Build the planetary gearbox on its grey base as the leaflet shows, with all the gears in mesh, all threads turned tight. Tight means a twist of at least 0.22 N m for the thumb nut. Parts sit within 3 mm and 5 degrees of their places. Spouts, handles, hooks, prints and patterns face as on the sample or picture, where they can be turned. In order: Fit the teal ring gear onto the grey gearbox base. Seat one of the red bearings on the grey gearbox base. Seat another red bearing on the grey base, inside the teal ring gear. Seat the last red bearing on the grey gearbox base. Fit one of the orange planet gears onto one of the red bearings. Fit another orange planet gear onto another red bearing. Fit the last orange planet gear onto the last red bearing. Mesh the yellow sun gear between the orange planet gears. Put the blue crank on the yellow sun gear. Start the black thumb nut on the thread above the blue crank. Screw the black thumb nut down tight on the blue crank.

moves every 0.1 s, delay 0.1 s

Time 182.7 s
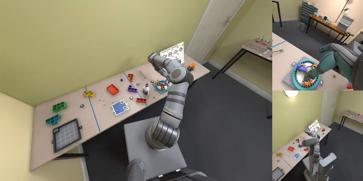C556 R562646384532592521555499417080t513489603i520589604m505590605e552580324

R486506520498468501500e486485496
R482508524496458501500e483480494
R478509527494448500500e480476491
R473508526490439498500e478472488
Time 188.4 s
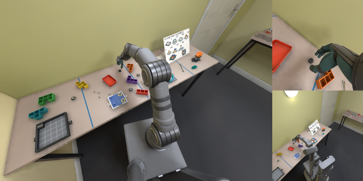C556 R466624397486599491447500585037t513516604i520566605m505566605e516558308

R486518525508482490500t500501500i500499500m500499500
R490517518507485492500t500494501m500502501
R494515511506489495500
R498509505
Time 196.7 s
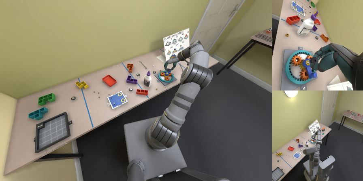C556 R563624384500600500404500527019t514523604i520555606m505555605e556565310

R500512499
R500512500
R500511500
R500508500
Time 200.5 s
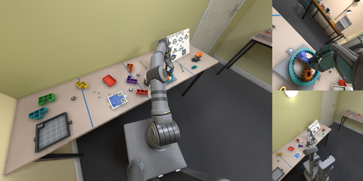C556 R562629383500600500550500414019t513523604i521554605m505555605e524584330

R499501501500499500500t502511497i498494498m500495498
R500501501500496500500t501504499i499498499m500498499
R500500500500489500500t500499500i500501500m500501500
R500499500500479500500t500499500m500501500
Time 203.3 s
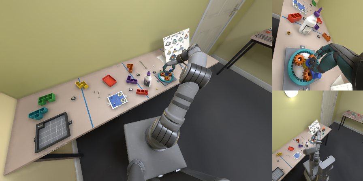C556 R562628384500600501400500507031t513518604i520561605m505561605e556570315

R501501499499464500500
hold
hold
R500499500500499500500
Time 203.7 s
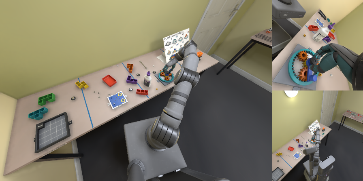C556 R562628384500600500403500476031t513518604i520561605m505561605e557580321

hold
Rt500502500i500497500m500498500
R499500500500502500500t500504500i500495500m500495500
R499500500500503500500i500495500
R500500500500505500500t500504500i500495500m500495500
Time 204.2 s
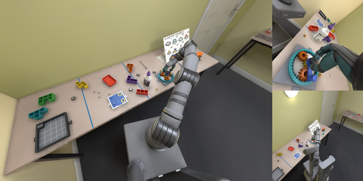C556 R562628384500600500403500477025t513520604i520558605m505558605e557580321

R500499500500509500500t500499500i500495500m500495500
R500499500500520500500i499498500m500499500
R500499500500533500500t501505499i499497499m500498499
R501500500500547500500t501512498i499495498m500496498
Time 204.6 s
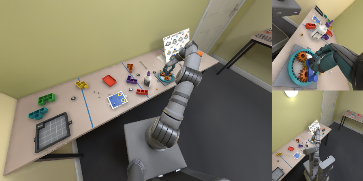C556 R562628384500600500400500495022t512520604i520555606m506555605e557574317

R501500500500557500500t501515496i499493497m499494497e485452463
R500499500500563500500t501509498i499495498m500496498
R500499500501565500500
R500499500501566500500
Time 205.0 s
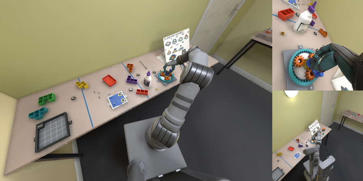C556 R562628384500600500413501550020t512522604i520554605m505554604e553562308

R501500499501566500500t502511497i499495499
R501500499500566500500t502512497m499496499
R501500499500566500500t502513496i499494498m499495498
R500500499500561500500t502512497i499493498
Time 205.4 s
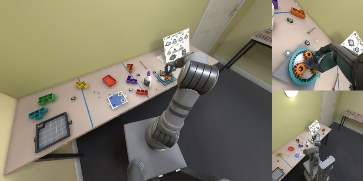C556 R562628384500600499470501595020t512522604i520555605m505555605e543551296

R500499500501555500500m500494498
R500500500501550500500i498492498m500493498
R499500501501548499500
R499500501500548499500
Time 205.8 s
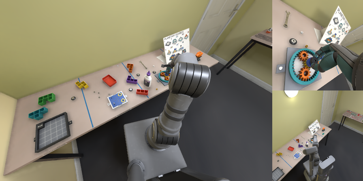C556 R562628383499600500538501592019t512524603i520555605m505555605e531548292

R500499501500551499500
R500499501500557498500
R500499501499562498500
R500498501499566497500
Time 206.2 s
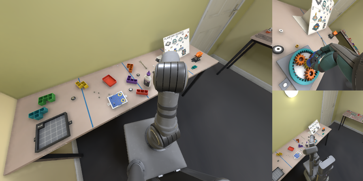C556 R562628383497600501584502554019t512523604i520555605m505555605e519551298

R500499500499567497500
R500499500499567498500
R499499500499566499500
R499499500500566500500
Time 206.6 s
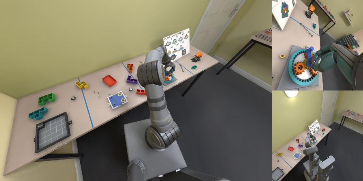C556 R563628383500600501598501482019t512522604i520554605m505554605e511564313

R499500500500566500500
R499500501499566500500
R499500500499555500500
R499500500499534500500
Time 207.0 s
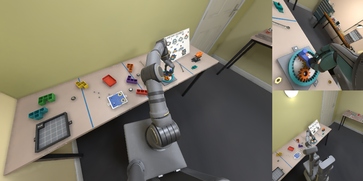C556 R562628383500600501567501426019t511523604i520555605m505555605e517576324

R499500499499516501500
hold
hold
R500499500500500500500
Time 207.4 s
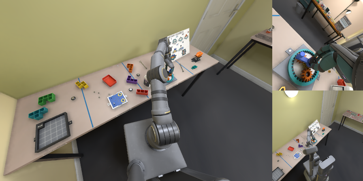C556 R562628383500600500550500413019t513522604i520555605m505554605e525584329

Rt501509498i499494498m500496498
R500499500500498500500t500503499i500498499m500499499
R500499501500495500500t500499500i500501500m500501500
R500499501500488500500t500499500i500501500m500501500
R500498500500479500500t500498500i500502500m500502500
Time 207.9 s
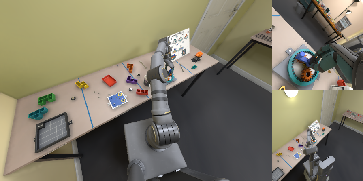C556 R562628383500600500551500414021t513521604i520556605m505555605e525584329

R500497500501464500500t500497500i500502500m500502500
R501497500501449500500t500497500i500503500m500503500
R501497500500438500500t500498500m500503500
R500498499500432499500i500502500m500503500
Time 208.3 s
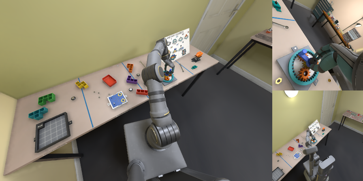C556 R562627384499600501582501442027t512519604i520559605m505559605e514571320

R500499499500431499500
R499500499500430499500
R499500499500431499500
R499501500500431500500
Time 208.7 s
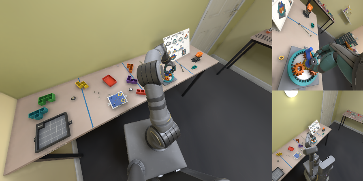C556 R563627383500600500599500516030t512518604i521561605m505561605e514555304

R499501500500434500500
R500500501500438500500
R500499501501443500500
R501498501501447500500
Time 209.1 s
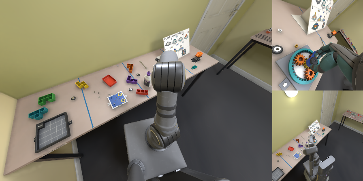C556 R562628383499600499569502573030t512518604i521561605m505561605e523549295

R502497501502449500500
R502497501501448500500
R502497502502445500500
R501498503502440501500
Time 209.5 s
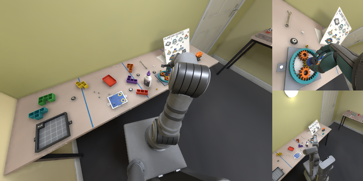C556 R562628383501600498509502600030t512518604i521561605m505561605e537548292

R500498503502436502500
R500498503501433502500
R500499502501431502500
R500501501500431502500
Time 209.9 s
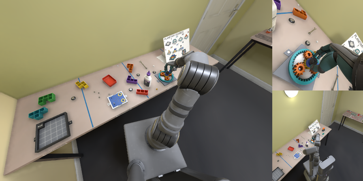C556 R562627384502600499450501587030t512518604i521561605m505561605e544552297

R501502500500431501500
R501502500500431501500
R501502500500431501500
R500502499499443501500
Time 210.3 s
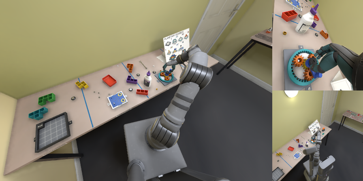C556 R562627384501600501404501527030t512518604i521561605m505561605e555565311

R500502499499464500500
hold
hold
R500499500
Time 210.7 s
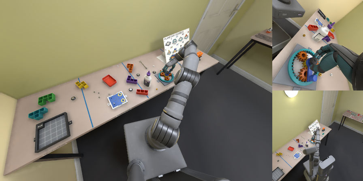C556 R562628384500600500403500476030t512518604i521561605m505561605e556580321

hold
hold
R500499500500501500500t500502501i499497500m500497500
R500499500500503500500t500504501i499495500m500495500
R500499500500506500500t500504500i500495500
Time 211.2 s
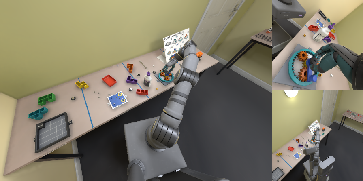C556 R562628384500600500403500477026t512520605i520558605m505559605e556580321

R500500500500510500500t500506500i500495500m500495500
R500500500500520500500t500501500m500495500
R500500500500532500500i500500499m500495500
R500500500501546500500t501506498i499497499m500498499
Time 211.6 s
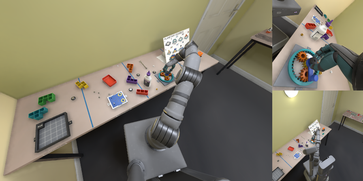C556 R562628384500600500400500496022t512520605i520555606m505554606e557574317

R500500500501556500500t502513497i499494499m500497498e485451462
R501499499500563500500t503518495i499492498m500495497
R500499499500566501500t502514496i499493498m500496498
R500499499500567501500t503512497i499494499m500497499
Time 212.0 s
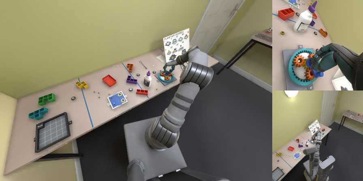C556 R562628384500600500413500550019t511522604i520555605m505554605e553562308

R500499499500566500500t503514496i499494498m500496498
R500499499500566500500t504515496i499493498
R500500499500565500500t504515496m500495498
R499500499501560499500i498492498m500494498
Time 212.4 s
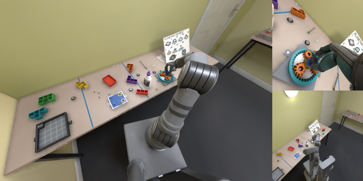C556 R563628383500600499479501598019t511523604i521555605m505555605e540550294

R499500500501555499500
R499500500501550499500
R498500501501548500500
R499500501500548500500
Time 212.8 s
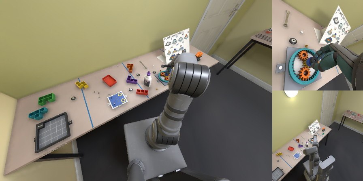C556 R563629383499600500538500592019t512524604i520556606m505555605e531548292

R499499501500551499500
R499499501499557498500
R499499502499562497500
R500498502499566497500i499490497
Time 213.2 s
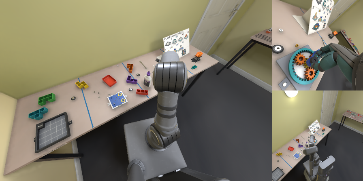C556 R562629383498600500584502554019t512524604i520556606m505555605e519551298

R500498502500567498500
R499499501500567498500
R499499501499567499500
R499499501499566499500
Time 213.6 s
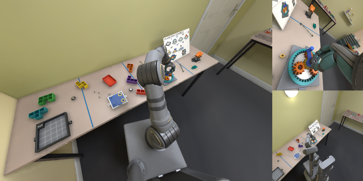C556 R563628383499600502598501482019t511522604i520554605m505554605e511564313

R499499501499566500500
R499500501499566500500
R499500501498555500500
R499500500498535500500
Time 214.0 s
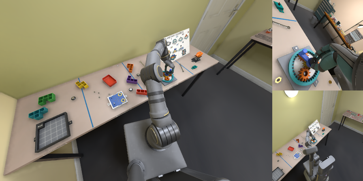C556 R562628383500600502562501421019t510523604i520554605m505555605e520580327

Rt506515496
hold
hold
hold
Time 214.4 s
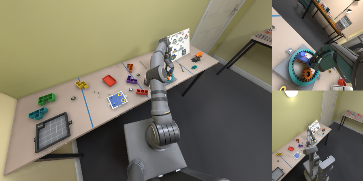C556 R562628383500600501550501413019t511523604i521555605m505555605e524583329

R500499500499498500500t504511497i499494498m500495498
R500499500499495500500t501504499i499498499m500498499
R500499500499488500500t500499500i500501500m500501500
R500498501499479500500t500499500i500501500m500502500
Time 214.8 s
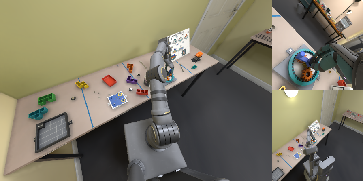C556 R562628383500600501554501416021t511522604i520556605m505555605e523583329

R500497501499463500500t500498500i500502500m500502500
R500497500500448500500t500498500i500502500m500502500
R500497499500438500500t500496500i500504500m500504500
R500498499500433499500t501497500m500504500
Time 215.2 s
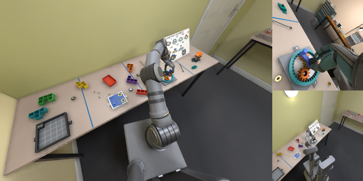C556 R563628384500600501582501443025t511520604i521558605m505558605e516575324

R500499499499431499500
R499500500499430499500m500501500
R499501500500430499500
R499501500500431500500i499500500
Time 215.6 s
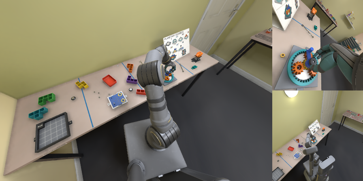C556 R563627383500600500599500516031t512517604i521561605m505561605e512559308

R499501500500435500500
R499500500501438500500
R500499501501443500500
R501498501501447500500
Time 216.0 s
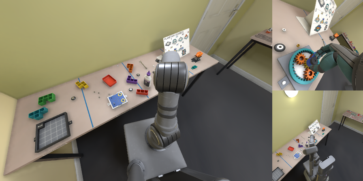C556 R562628383499600499563502578031t512517604i520561605m505561605e523549295

R502497501501449500500
R502497501501448500500
R501497502502445501500
R500498503502440501500
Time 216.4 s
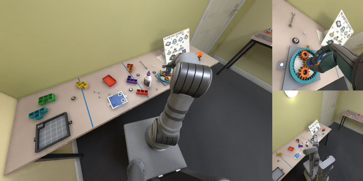C556 R562628383501600498502502600031t512517604i520561605m505561605e537548292

R500498503502436502500
R500499503501433502500
R500500502501431502500
R500501501500431502500
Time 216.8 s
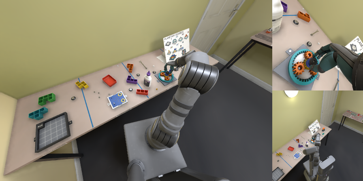C556 R562627384501600500435501576031t512517604i520561605m505561605e547554301

R501502500500431501500
R501502500500431501500
R501502500500431501500
R500502499500443501500
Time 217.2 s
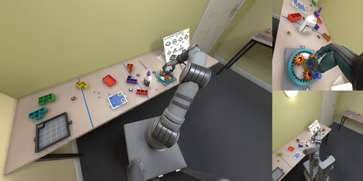C556 R562628384501600501401500517031t512517604i520561605m505561605e554565311

R500501499499464500500
R500500499
hold
R500500500500499500500
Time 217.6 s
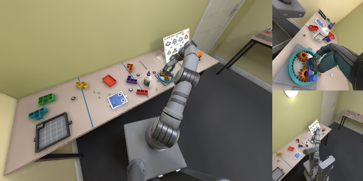C556 R562628384500600500403500476031t512517604i520561605m505561605e556580321

hold
hold
R500499500500501500500t501503500i500497500m500497500
R500499500500503500500t501505500i500495500m500495500
R500499500500506500500m500495500
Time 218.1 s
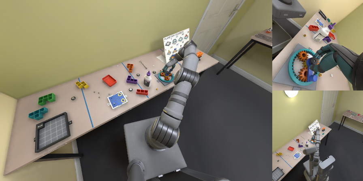C556 R562628384500600500403500476028t512519604i520559605m505560605e556580321

R500499500500510500500t500504500i500495500m500495500
R500500500500520500500t500499500i500495500m500495500
R500500500500532500500i501500500m500494500
R500500500500546500500t501506499i500498499m500498499e491457469
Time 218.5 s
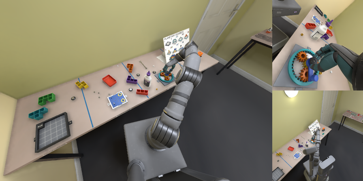C556 R562628384500600500400500490022t512520605i520555606m505555606e557576319

R500499500500556500500t501512497i499495498m500496497
R501499500500563500500t502517496i498492498m500494497
R501499499500566500500i499493498m500494497
R501499499501567500500
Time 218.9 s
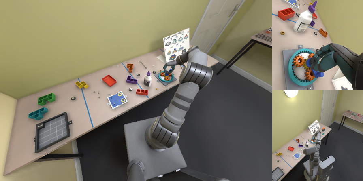C556 R562628384500600500418500558019t511522604i520554605m505553605e551559305

R500499499501567500500i499493498
R500499499500566500500
R500499499500565500500
R499500499500560500500
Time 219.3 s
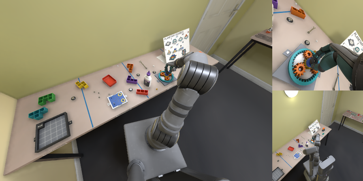C556 R563629384500600499479501598019t511523604i520555605m506554605e540550294

R499499499501555500500
R498500500501550500500
R498500501501548499500
R498500501500548499500t504513496i498490497m499491497
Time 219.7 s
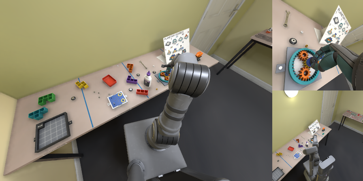C556 R563629383499600500538501592019t511524604i520556605m506555605e531548292

R499499501500551499500
R499499501500557498500
R499498501500562498500e451525532
R499498501499566497500
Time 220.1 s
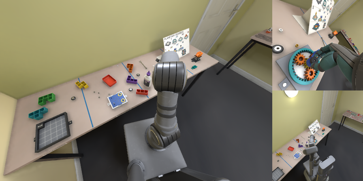C556 R563629383498600500584502554019t512523604i520555605m505554605e518551299

R499498501499567497500m500494498
R498499501499567498500
R498499501499566499500
R498499502499566499500i499492498
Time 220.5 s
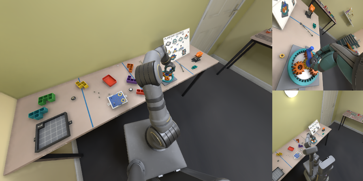C556 R563628383499600501598501482019t512522604i519555605m505553605e510564313

R498499502499566500500
R498499502499566500500
R499500501499555500500
R499500500498535500500
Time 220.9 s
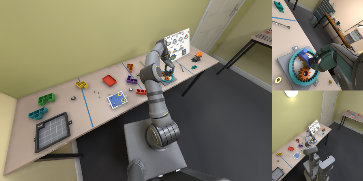C556 R562628384500600502562501421019t511523604i520555605m505555606e519581327

hold
hold
hold
hold
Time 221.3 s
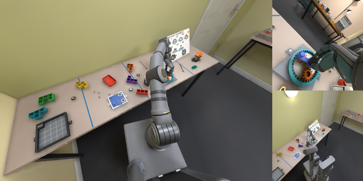C556 R562628383500600500550500413019t511523604i520555605m505554605e524584330

R500499501500498500500t503511497i499493498m500495498
R500499501500495500500t501504499i500498499m500498499
R500498501500488500500t500499500i500501500m500501500
R500498500499479500500t500499500i500501500m500501500
